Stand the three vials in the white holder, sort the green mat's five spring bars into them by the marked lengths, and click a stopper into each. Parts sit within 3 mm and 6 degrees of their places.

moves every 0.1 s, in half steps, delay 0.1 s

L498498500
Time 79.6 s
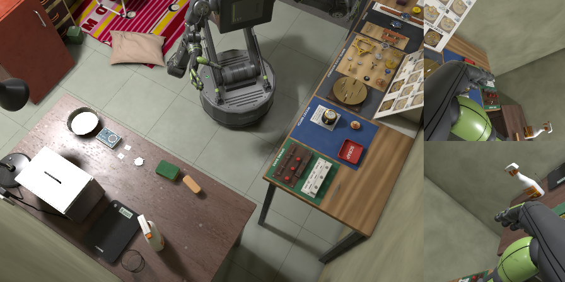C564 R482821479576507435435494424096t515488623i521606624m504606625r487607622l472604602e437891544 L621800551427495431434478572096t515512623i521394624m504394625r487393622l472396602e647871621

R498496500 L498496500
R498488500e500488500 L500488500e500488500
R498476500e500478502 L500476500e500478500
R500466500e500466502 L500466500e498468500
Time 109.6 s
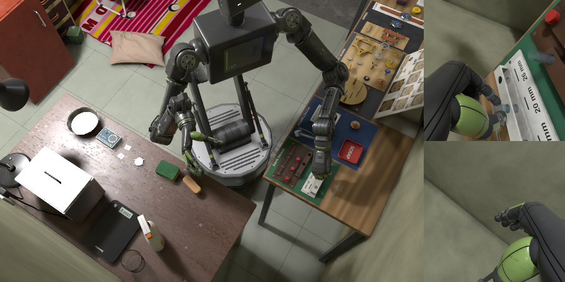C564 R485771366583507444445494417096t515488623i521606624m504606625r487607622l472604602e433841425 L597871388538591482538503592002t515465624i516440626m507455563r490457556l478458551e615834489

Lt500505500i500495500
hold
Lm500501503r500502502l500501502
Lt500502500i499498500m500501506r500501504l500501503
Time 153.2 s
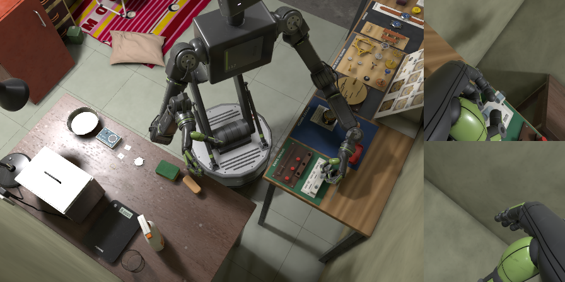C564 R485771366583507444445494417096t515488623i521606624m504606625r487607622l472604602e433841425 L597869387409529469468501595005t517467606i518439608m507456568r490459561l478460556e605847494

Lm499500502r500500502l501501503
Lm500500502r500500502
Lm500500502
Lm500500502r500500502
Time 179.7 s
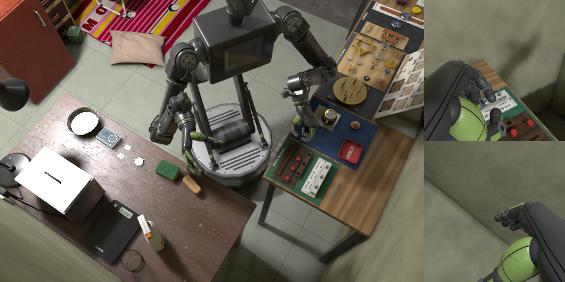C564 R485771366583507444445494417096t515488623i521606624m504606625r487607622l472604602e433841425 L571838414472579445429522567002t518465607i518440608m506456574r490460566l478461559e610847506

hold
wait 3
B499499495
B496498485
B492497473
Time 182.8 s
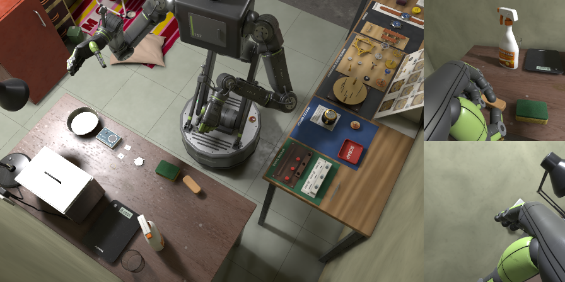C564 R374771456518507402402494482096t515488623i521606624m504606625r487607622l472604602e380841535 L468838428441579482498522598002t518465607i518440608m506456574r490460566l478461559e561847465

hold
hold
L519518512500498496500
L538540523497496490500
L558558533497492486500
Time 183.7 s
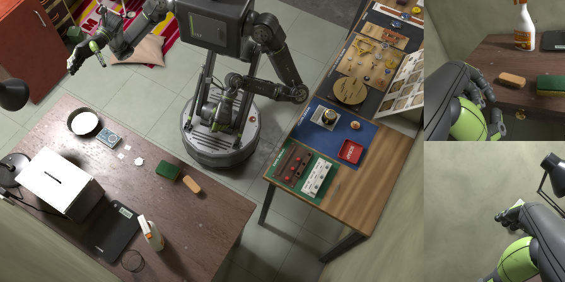C564 R374771456518507402402494482096t515488623i521606624m504606625r487607622l472604602e380841535 L483855436453585476495525597002t518465607i518440608m506456574r490460566l478461559e577848477

L570578541498492482500
L571580540500490483500
L569582539503490486500e545474540
L566582540505488487500e539476534
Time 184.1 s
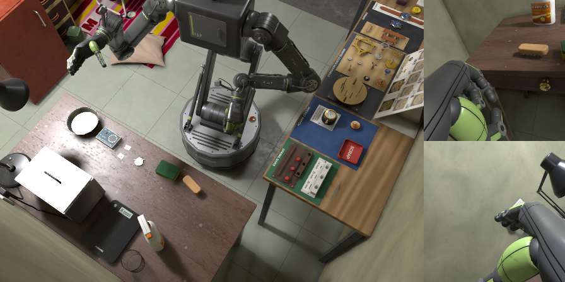C564 R374771456518507402402494482096t515488623i521606624m504606625r487607622l472604602e380841535 L499872444466590472491527596002t518465607i518440608m506456574r490460566l478461559e589843490

L566582540507488488500e530478533
L565584537510486491500e525482531
L565586537512486492500e520486527
L563584537512486492500e514490525
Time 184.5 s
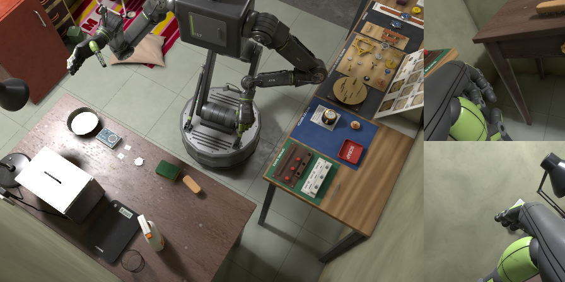C564 R374771456518507402402494482096t515488623i521606624m504606625r487607622l472604602e380841535 L514891453476593474484523596002t518465607i518440608m506456574r490460566l478461559e597838497

L562584539512486492500e510494523
L563586537512486492500
L564586535514486492500
L566584534513486494500
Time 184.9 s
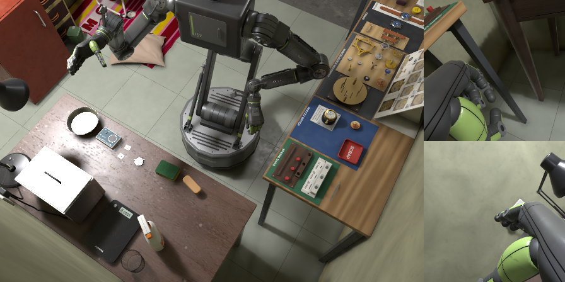C564 R374771456518507402402494482096t515488623i521606624m504606625r487607622l472604602e380841535 L528910461484597480476516596002t518465607i518440608m506456574r490460566l478461559e599837502

L566584534510484495500
L568586530510484495500
L569586528510484495500e491512514
L567584525508484497500e488514510
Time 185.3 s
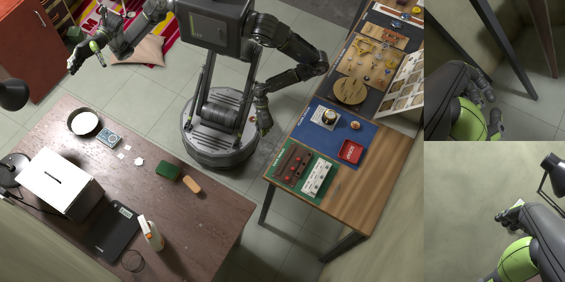C564 R374771456518507402402494482096t515488623i521606624m504606625r487607622l472604602e380841535 L544931469490599487464509593002t518465607i518440608m506456574r490460566l478461559e598838507

L568584524507484498500
L569586522509482499500
L571586522510482497500
L571584522508482497500
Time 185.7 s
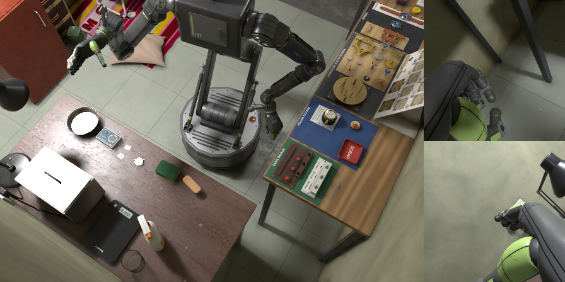C564 R374771456518507402402494482096t515488623i521606624m504606625r487607622l472604602e380841535 L559950474492599492452504588002t518465607i518440608m506456574r490460566l478461559e594843511

L569580522507484498500
L558568517505486498500
L543548512505490498500e473524498
L521524506
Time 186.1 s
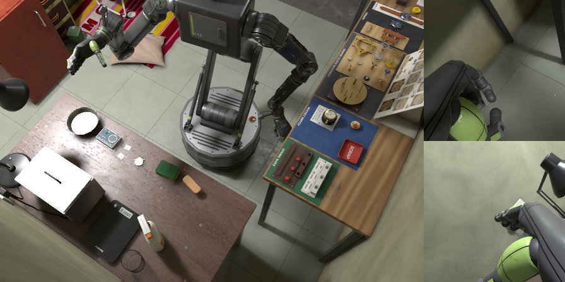C564 R374771456518507402402494482096t515488623i521606624m504606625r487607622l472604602e380841535 L573966478494600495443501582002t518465607i518440608m506456574r490460566l478461559e587849513

L508506501
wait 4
L498500499
hold
L498500499
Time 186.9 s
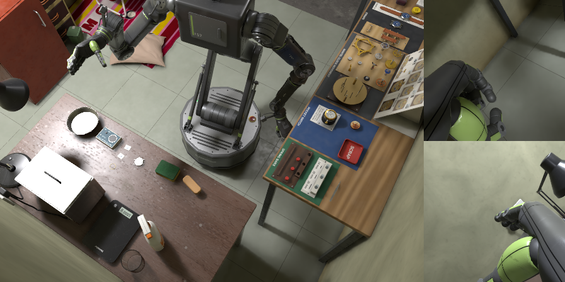C564 R374771456518507402402494482096t515488623i521606624m504606625r487607622l472604602e380841535 L574968479495600496442500581002t518465607i518440608m506456574r490460566l478461559e586850513

hold
hold
Le499500508
Le495502526
Le491504541
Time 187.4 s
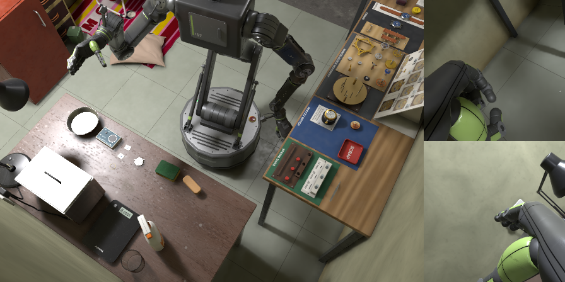C564 R374771456518507402402494482096t515488623i521606624m504606625r487607622l472604602e380841535 L574968478495600496442500581002t518465607i518440608m506456574r490460566l478461559e586850515

Le487506546
L500498500e483506545
Le479506543
Le477508543
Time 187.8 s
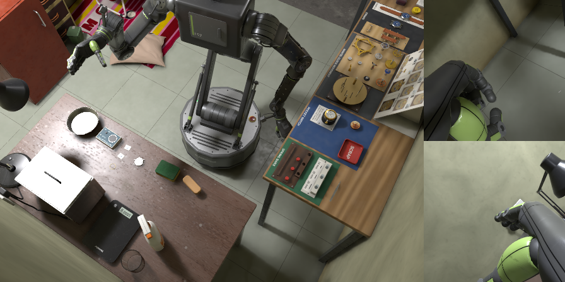C564 R374771456518507402402494482096t515488623i521606624m504606625r487607622l472604602e380841535 L574968478494600496442500581002t518465607i518440608m506456574r490460566l478461559e582851524

Le473510543
L499498497e469510542
Le466510539
Le461510535
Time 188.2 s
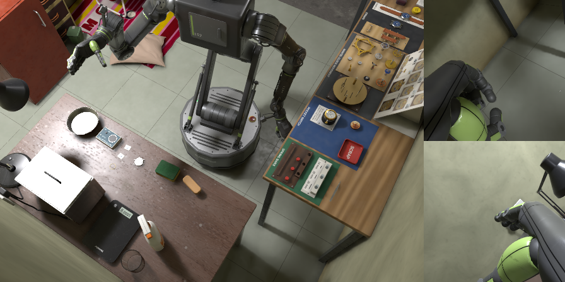C564 R374771456518507402402494482096t515488623i521606624m504606625r487607622l472604602e380841535 L574968478494600496442500581002t518465607i518440608m506456574r490460566l478461559e576853533

Le458510531
L500500500e457510529
Le464510521
hold
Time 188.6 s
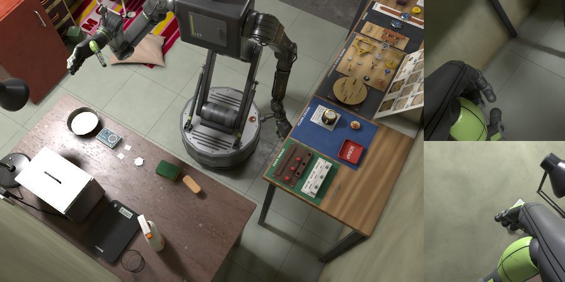C564 R374771456518507402402494482096t515488623i521606624m504606625r487607622l472604602e380841535 L574968478494600496442500581002t518465607i518440608m506456574r490460566l478461559e568855539

hold
hold
B501500500
B508502501
B521505502
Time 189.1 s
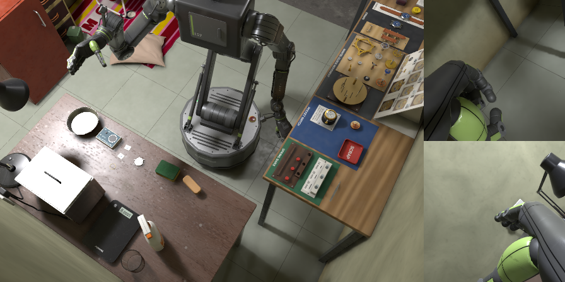C564 R374771456518507402402494482096t515488623i521606624m504606625r487607622l472604602e380841535 L574968478494600496442500581002t518465607i518440608m506456574r490460566l478461559e567855539

B535507502
B546510503
B554512504
B559513504
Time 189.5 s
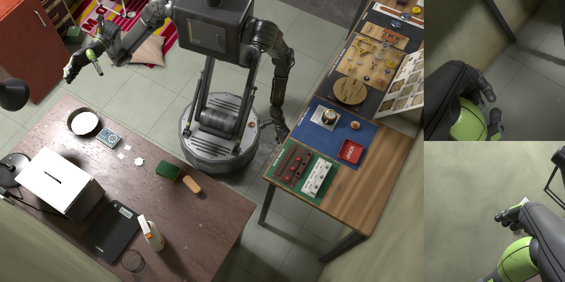C564 R372771443518507402402494481096t515488623i521606624m504606625r487607622l472604602e378841521 L572968466494600496441500581002t518465607i518440608m506456574r490460566l478461559e565855526

B560512504
B556512504
B549511504
B540509503
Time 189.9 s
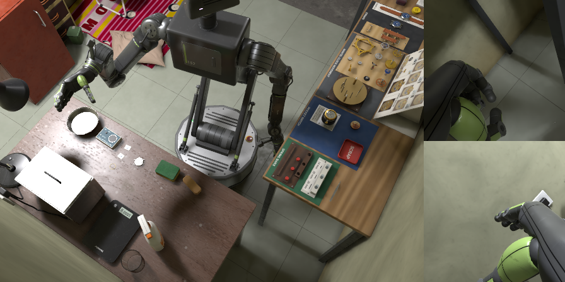C564 R368772412520507402402494480096t515488623i521606624m504606625r487607622l472604602e373841489 L568968438495600496440500580002t518465607i518440608m506456574r490460566l478461559e560855497

B529506502
B515503501
hold
hold
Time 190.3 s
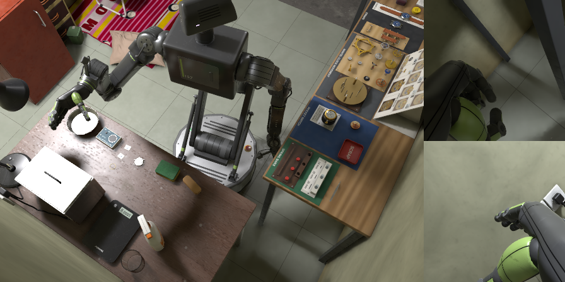C564 R367772400520508402402494479096t515488623i521606624m504606625r487607622l472604602e371841480 L567968428495600497440499580002t518465607i518440608m506456574r490460566l478461559e559855489

hold
hold
L500500496
hold
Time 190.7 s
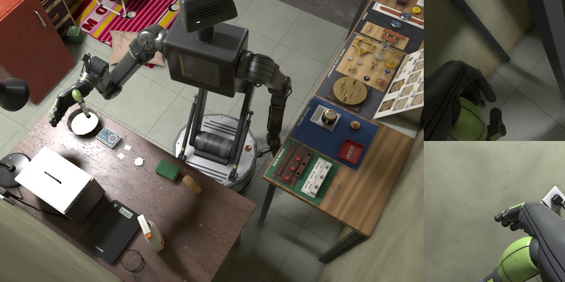C564 R367771402520507402402494479096t515488623i521606624m504606625r487607622l472604602e372841480 L567968429494600496440500580002t518465607i518440608m506456574r490460566l478461559e559855490

hold
hold
hold
L500500500
